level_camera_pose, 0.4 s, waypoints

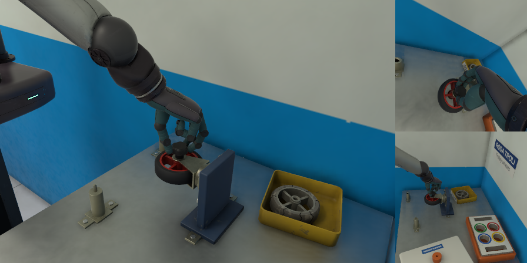R -24 320 520, -1 100 0, 95 1 32, 24, tips 9 27 124, 24 64 125, 5 69 125, -10 43 56, -22 41 51. Base. Camera 1286, 2 48 88, 100 -5 0
R494580380499600500595501532024t500500500i500500500m500500500r500500500l500500500 B500500500

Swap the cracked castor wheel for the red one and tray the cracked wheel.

R495580380500600499600500493008t514542479i497483493m500478490r500501500l500501500
